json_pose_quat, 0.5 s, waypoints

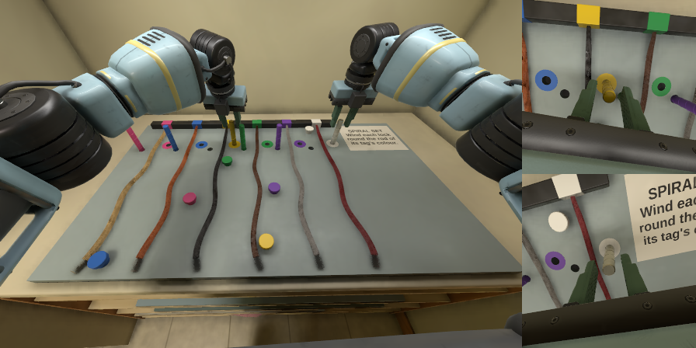R 710 -282 901, 9 -1 -100, -4 -100 1, 34. L 725 62 900, 28 -5 -96, -19 -98 0, 34. Base. Head -3 47. Camera 228 -5 1195, 68 -4 -73, -5 -100 0
{"right": {"position": [0.710, -0.282, 0.901], "rotation": [0.004, 0.999, -0.020, 0.046], "gripper": 0.034}, "left": {"position": [0.725, 0.062, 0.900], "rotation": [0.014, 0.985, -0.094, 0.143], "gripper": 0.034}, "base": [0.000, 0.000, 0.000], "head": [-0.052, 0.822]}

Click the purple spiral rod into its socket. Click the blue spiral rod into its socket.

{"right": {"position": [0.702, -0.208, 0.939], "rotation": [0.003, 0.999, -0.019, 0.044], "gripper": 0.037}, "left": {"position": [0.716, 0.136, 0.946], "rotation": [0.009, 0.986, -0.094, 0.135], "gripper": 0.037}, "head": [-0.054, 0.819]}
